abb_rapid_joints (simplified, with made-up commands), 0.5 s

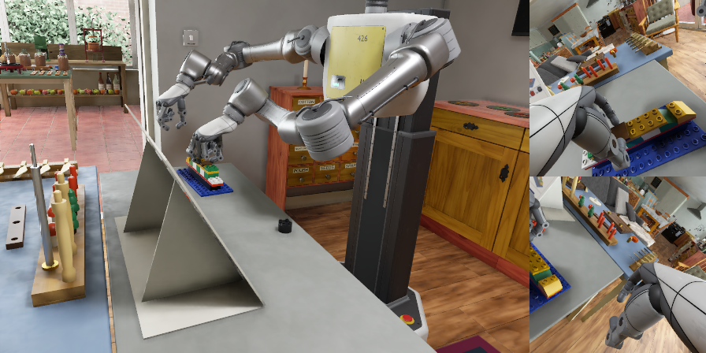R joints 22 81 -37 130 46 -56 51, 548 -379 114, 0 0 -100, 98 20 0, 15, tips 16 29 122, 18 72 123, 7 47 80, -11 44 71. L joints 61 16 -81 110 21 -95 106, 536 -141 63, 4 -12 -99, -100 -1 -4, 13, tips 17 -31 122, 19 -72 123, 7 -48 68, -11 -47 61. Torso joints 670. Base. Camera 985 863 414, -52 -79 -33, -85 53 5
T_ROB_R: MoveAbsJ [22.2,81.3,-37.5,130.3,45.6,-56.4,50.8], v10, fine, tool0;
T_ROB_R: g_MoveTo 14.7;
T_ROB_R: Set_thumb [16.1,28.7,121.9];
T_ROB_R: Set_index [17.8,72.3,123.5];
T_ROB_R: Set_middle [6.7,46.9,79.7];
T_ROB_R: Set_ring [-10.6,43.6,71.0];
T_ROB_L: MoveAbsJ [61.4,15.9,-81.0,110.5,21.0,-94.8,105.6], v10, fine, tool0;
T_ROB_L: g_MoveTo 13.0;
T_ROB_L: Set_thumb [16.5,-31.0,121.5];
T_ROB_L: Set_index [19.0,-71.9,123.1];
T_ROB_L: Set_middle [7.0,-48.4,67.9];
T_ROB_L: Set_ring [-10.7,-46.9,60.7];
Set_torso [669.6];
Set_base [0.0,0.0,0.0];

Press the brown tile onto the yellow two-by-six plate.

T_ROB_R: MoveAbsJ [22.2,81.6,-37.3,130.6,45.8,-56.5,50.9], v10, fine, tool0;
T_ROB_R: g_MoveTo 14.6;
T_ROB_R: Set_thumb [16.2,29.2,122.0];
T_ROB_R: Set_index [17.8,72.1,123.5];
T_ROB_R: Set_middle [6.7,47.0,79.9];
T_ROB_R: Set_ring [-10.6,43.6,71.1];
T_ROB_L: MoveAbsJ [62.2,16.2,-80.8,111.2,22.3,-95.3,105.8], v10, fine, tool0;
T_ROB_L: g_MoveTo 14.6;
T_ROB_L: Set_thumb [16.5,-30.1,121.2];
T_ROB_L: Set_index [18.6,-73.0,122.6];
T_ROB_L: Set_middle [7.0,-48.5,68.5];
T_ROB_L: Set_ring [-10.7,-47.0,61.0];
Set_torso [668.4];
